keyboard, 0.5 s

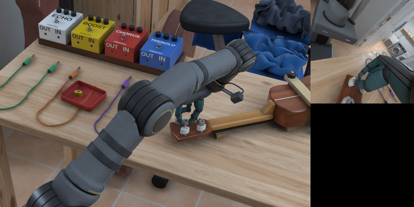R 121 790 916, 0 100 0, -100 0 -8, 2, tips 13 30 104, 13 52 105, 6 37 53. Base. Camera 878, 3 63 78, 100 -5 0

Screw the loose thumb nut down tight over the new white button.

> f5 w1 x2
